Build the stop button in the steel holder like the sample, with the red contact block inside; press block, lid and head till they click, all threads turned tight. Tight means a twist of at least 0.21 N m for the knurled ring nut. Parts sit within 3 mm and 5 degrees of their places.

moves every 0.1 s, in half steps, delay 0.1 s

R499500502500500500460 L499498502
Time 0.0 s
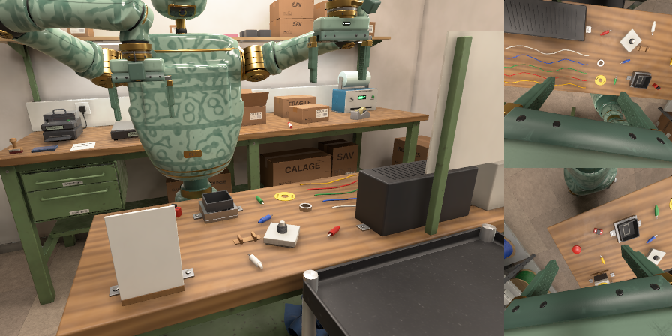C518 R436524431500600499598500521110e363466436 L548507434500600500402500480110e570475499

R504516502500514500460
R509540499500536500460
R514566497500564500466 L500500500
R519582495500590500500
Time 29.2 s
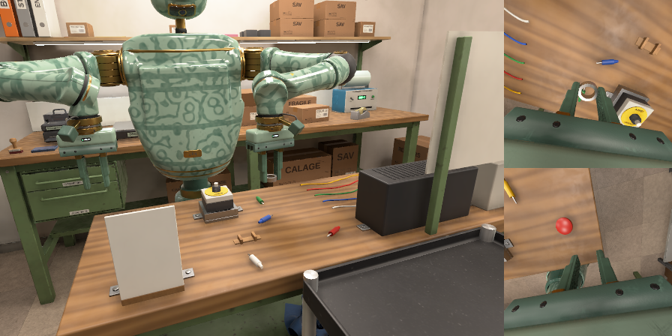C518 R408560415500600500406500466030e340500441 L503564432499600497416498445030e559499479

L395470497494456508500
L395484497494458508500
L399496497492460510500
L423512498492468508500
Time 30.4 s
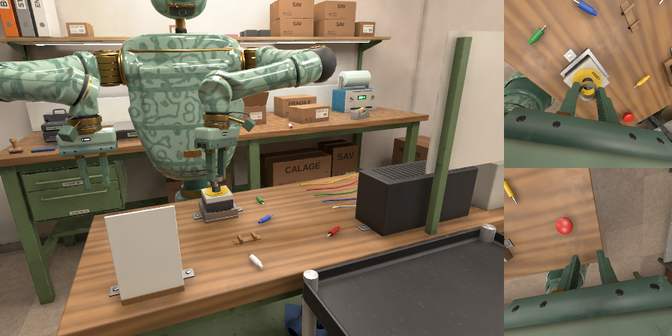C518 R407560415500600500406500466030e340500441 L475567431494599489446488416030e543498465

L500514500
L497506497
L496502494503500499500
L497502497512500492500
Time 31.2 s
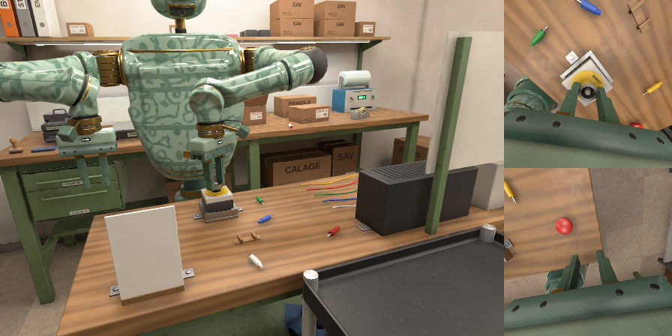C518 R407560415500600500406500466030e340500441 L474570430502600499446500416030e537498462

L501508503
L499506502
hold
hold
L500502500501546498500
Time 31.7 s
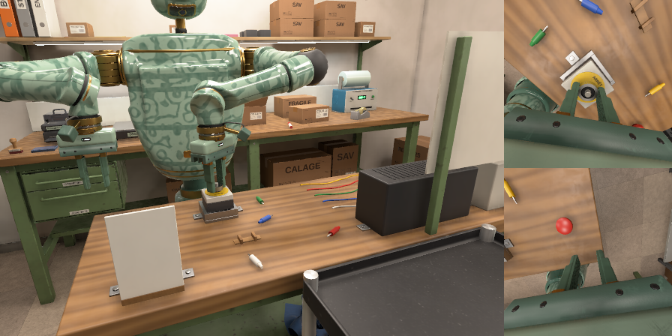C518 R408560415500600500406500466030e340500441 L474571431501600499446500416030e537499462

L500502500501594498500
L501502503501616498500
L501502503501616498500e506534507
L501502503503616497500
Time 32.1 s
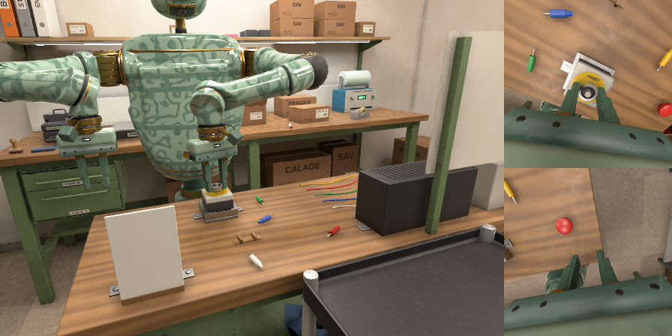C518 R407560415500600500406500466030e340501441 L474571430501600499406501466030e538504463

L501502503503618497500
L501502503502618496500
L501502503502616496500
L501502503502616496500
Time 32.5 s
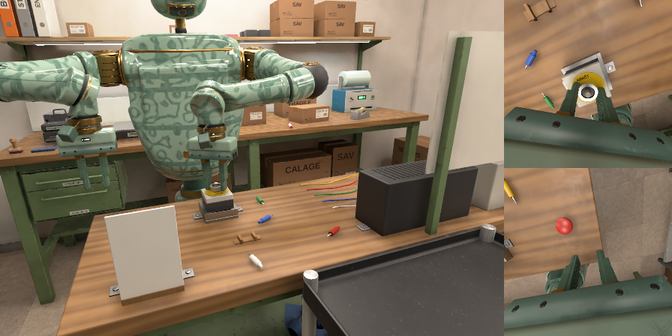C518 R407560415500600500406500466030e340500441 L474571431501600499413501549030e538509464

L502502501502618496500e498530506
L502502501502618496500
L502502501502616496500
L502502501502616496500
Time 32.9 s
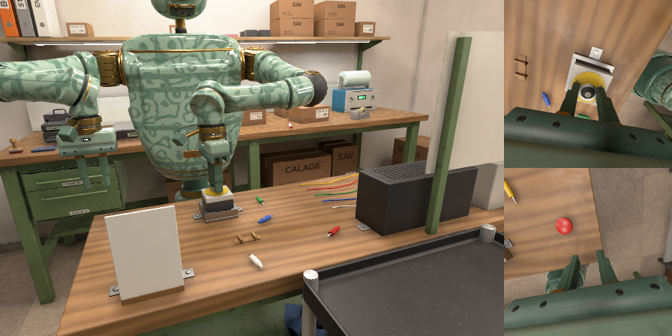C518 R407560415500600500406500466030e340501441 L474571431501600499480501598030e538515465

L502502501502616496500e495530507
L501502503501618498500
L501502503501618498500
L501502503503616499500
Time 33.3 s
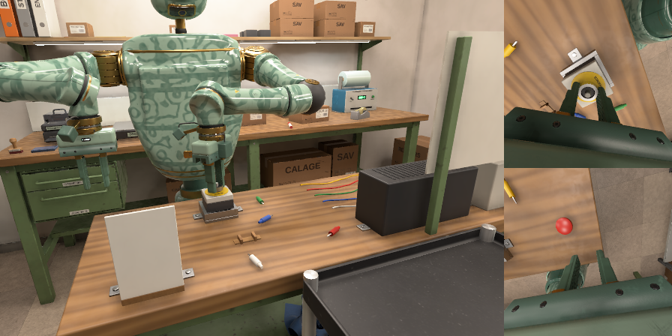C518 R407560415500600500406500466030e340501441 L474571430501600499561500579030e537520466

L502502501503616497500e492528508
L502502501502616496500
L504502502502616496500
L504502502502616496500
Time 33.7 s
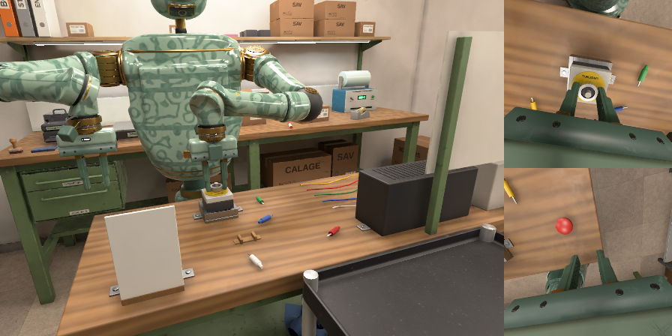C518 R407560415500600500406500466030e340501441 L474571430501600499600499506030e536526468

L503502503502616496500e488530508
L503502503502618496500
L502502501502618496500
L502502501503616497500e484528508
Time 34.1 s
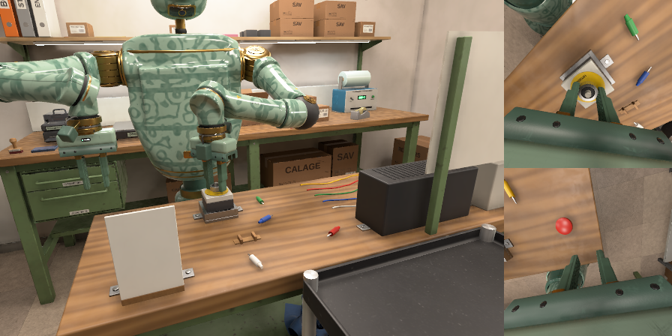C518 R407560415500600500406500466030e340501441 L474571430501600499570499428030e533532469

L502502501503608497513
L501502503501570498500
hold
hold
